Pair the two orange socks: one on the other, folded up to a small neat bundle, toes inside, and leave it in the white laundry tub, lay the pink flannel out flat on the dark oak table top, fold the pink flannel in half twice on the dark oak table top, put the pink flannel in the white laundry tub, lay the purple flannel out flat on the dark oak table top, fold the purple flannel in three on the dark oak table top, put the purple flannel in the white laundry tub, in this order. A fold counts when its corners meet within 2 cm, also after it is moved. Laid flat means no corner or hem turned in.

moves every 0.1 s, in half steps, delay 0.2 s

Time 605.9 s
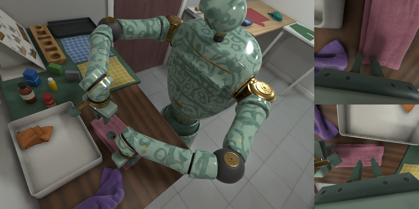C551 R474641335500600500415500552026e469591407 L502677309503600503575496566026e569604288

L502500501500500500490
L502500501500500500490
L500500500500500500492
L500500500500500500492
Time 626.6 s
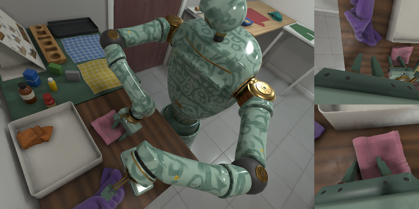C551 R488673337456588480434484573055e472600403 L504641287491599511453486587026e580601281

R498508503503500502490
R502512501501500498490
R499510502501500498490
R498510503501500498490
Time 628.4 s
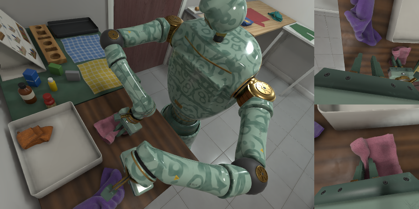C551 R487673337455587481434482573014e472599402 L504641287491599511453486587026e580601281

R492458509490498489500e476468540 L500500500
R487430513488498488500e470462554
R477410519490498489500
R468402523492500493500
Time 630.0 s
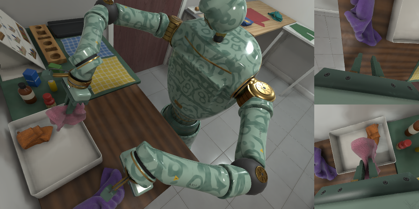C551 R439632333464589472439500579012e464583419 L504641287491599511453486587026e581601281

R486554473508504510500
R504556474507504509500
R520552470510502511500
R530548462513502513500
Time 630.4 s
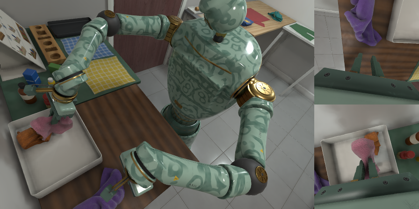C551 R432642326459589479442492581012e469589408 L504641287491599511453486587026e581601281

R537546454513504513500
R538546453510504511500
R539550451
R538554453498500503500
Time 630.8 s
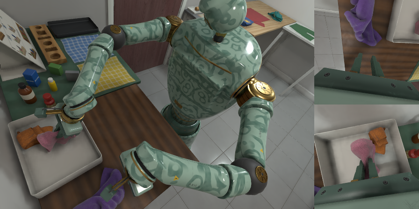C551 R438653318452587488444481581012e479596394 L504641286491599511453486587026e581601281

R536554456493498500500
R531550460489496498500
R526544469490496497500
R518536478
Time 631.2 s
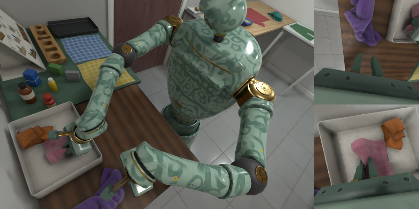C551 R446665308451586486444482581012e489605385 L504641287491599511453486587026e580601281

R511524486499500497500
R506516494502500497500
R504516498
hold
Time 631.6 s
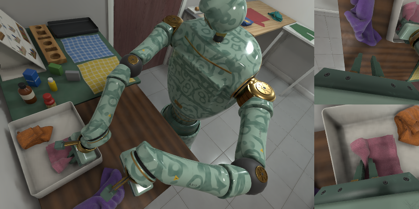C551 R449671304453586484443484581012e497610380 L504641287491599511453486587026e580601281

hold
R498502499500500500500
hold
R500504500
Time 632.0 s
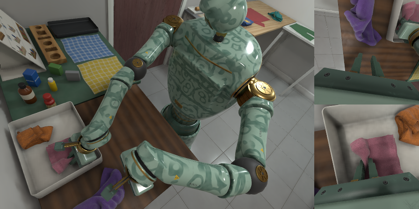C551 R449671304452586484443483581012e498610380 L504641287491599511453486587026e580601281

hold
hold
R500500500500500500500
hold
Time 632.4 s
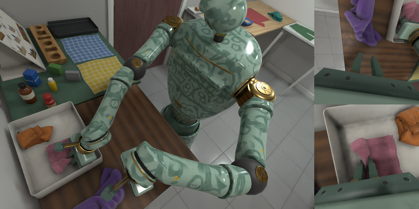C551 R449671304452586484443483581012e498610380 L504641287491599511453486587026e581601281

hold
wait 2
R500500500
hold
hold
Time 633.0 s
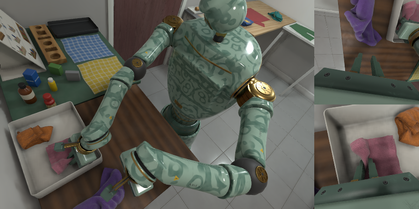C551 R448671304452586485443483581012e498610380 L504641287491599511453486587026e581601281

hold
R503508502499500497540 L501500498
R505516503499500495540 L502502497
R502514504500500496538 L505502496
R500506504 L506504494
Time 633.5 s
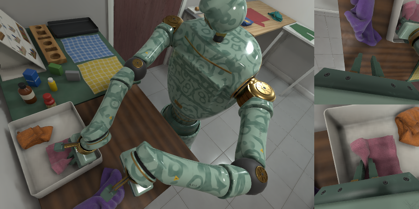C551 R449671304453587484443484581032e499611380 L504641286491599511453486587026e581601281

R505494503 L505506491
R511476504 L506506490
R515448506 L508504491
R519426507 L506504494
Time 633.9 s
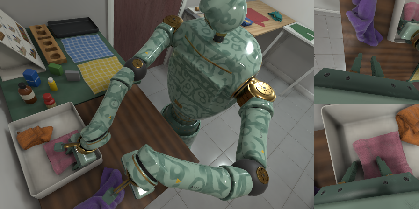C551 R450671304454587484443484581056e495608381 L505642285491599512453486587026e582602281

R521422515502496497500 L497510501497500501500
R521428524502490492500 L486518508496500500500
R516440544504478486500 L469526521492502498500
R516452563505464480500 L456534532490502497500
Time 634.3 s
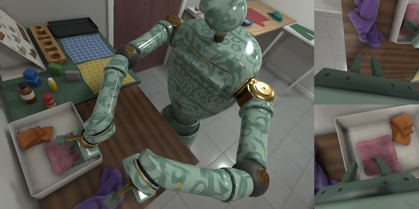C551 R454656306455588483441485579056e485596388 L505644284491599510453486587026e581603281

R516462579504456474500 L448538537489502496500
R515466584502450473500 L448538537489502496500
R517466585499448474500 L448538537488502497500
R517466585494448475500 L448538537488502497500
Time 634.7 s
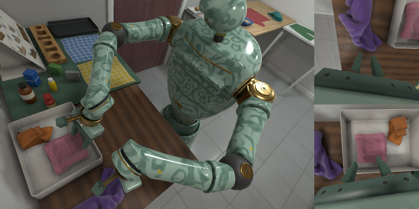C551 R457646319473593476420492560056e469588408 L495652290494600504454494589026e570606288

R517466585491446476500 L452538534489502498500
R517468585487446478500 L458538531489502498500
R521474587483446481500 L473536519
R526482590477446484500 L485534510496502500500
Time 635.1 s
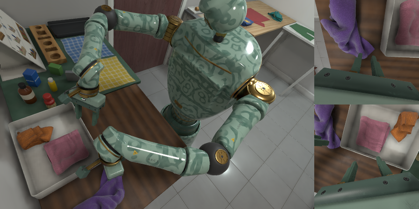C551 R460639337498594466403507524056e460588431 L485660297497600496455502589026e558609298

R530488590473446486500 L495534504
R533490594469448489500 L500536504
R533492594463450492500 L502534501
R533492594460450493500 L500534500
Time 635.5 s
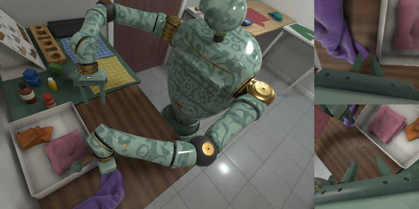C551 R464636356521587455403515484056e459595457 L482668299498600493456505590026e556612301

R532492591459454494500 L500532500
R530492583460460497500 L502532501
R521494562468470499500 L502524501
R515496541478480498500 L500514500
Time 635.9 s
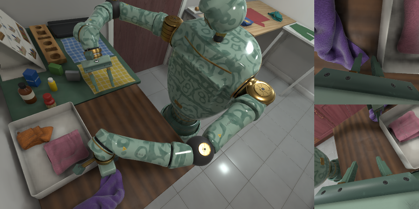C551 R470635376541572443415508448056e466600480 L482676299498600493456505590026e556616303

R508498521489490498500 L500506500500500500497
L500506500500500500508
hold
hold
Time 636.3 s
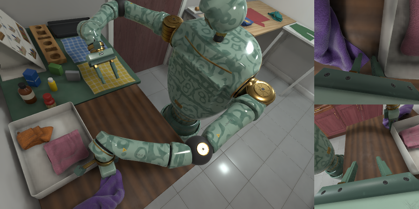C551 R473635384548564440422500438056e469601486 L482678299498600492456506590024e555617303

L503506499502500501500
hold
hold
hold
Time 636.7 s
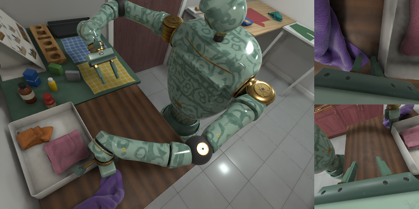C551 R473635384548564440422500438056e469601486 L482678299497600493456505590024e556617303

hold
hold
R499500497
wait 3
L500506500500500500490
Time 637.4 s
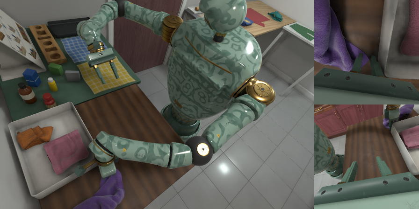C551 R472635383548564440422500438056e469601485 L482678299497600493456505590024e556617303

L502506501500500500490
L502506501500500500490
L502506501503500499493
L502506501503500499493
L502506501502500501493
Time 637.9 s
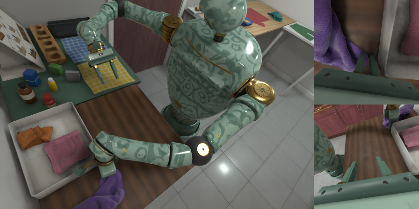C551 R472635383548564440422500438056e469601485 L482678299497600493456506590014e555617303

hold
hold
hold
hold
